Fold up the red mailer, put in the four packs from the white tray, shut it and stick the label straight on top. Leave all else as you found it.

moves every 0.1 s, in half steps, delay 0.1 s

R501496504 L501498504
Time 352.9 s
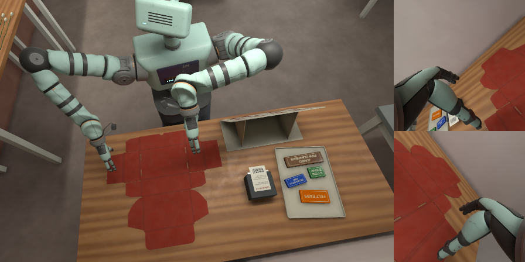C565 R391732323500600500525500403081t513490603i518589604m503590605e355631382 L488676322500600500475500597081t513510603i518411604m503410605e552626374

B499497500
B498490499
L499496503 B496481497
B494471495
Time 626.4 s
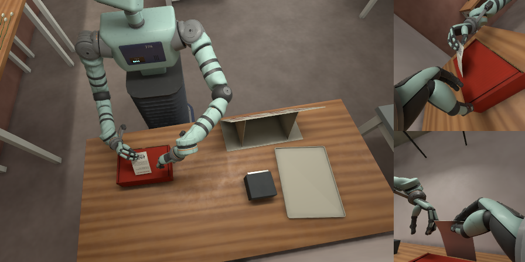C565 R422722323590525465495425434000t513534604i517543605m503545605e356738420 L459726315499600499596501528039t513487605i517435606m503435605e520689381

hold
R499506503496502499500
R497518505496504499500
R497530516504504499500 L501496502
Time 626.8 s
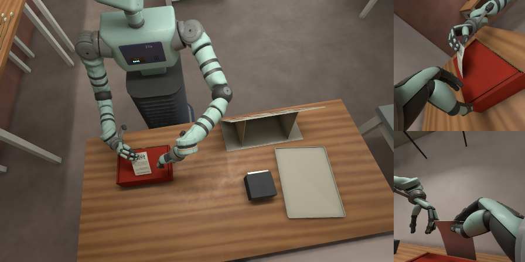C565 R422723323590524463494424436000t513534604i517543605m503545605e358739421 L459726315499600499596501528039t513487605i517435606m503435605e520689381

R497536524511502501500
R497540524516500503500
R496540520518500503500
R495528512513500502500
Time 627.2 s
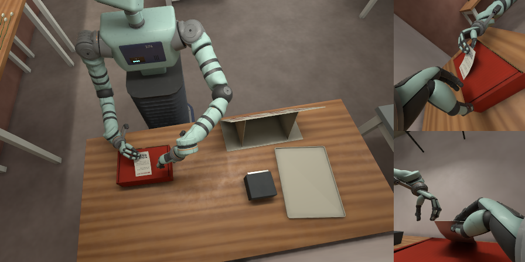C565 R421732328589528465494430429000t513534604i517543605m503545605e359740426 L459726315499600499596501528039t513487605i517435606m503435605e520689381

R500516506507500502500
R501506504
hold
hold
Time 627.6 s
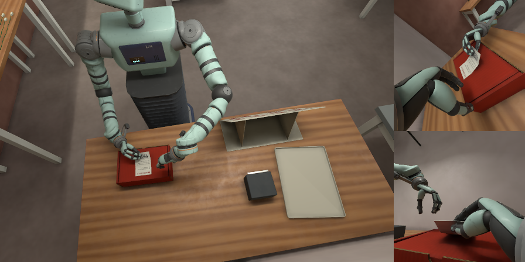C565 R421736329589531466495433426000t513534604i517543605m503545605e357740428 L459726315499600499596501528039t513487605i517435606m503435605e520689381

R499500503 L485502500
R499502503 L466506498
Rt500505499i500495498m501498499 L444514495
R501498502 L424520492
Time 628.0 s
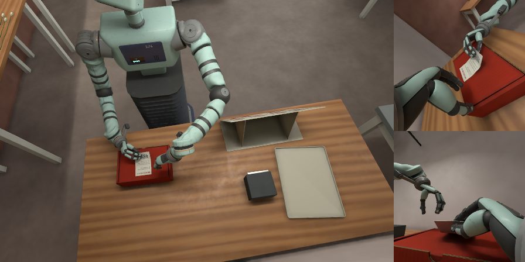C565 R421737329589531466495433426000t513534604i517543605m503545605e357740428 L454728314499600500596502528039t513487605i517435606m503435605e517690380

L413522492
L412522492
R501496502 L420522492
L431522494
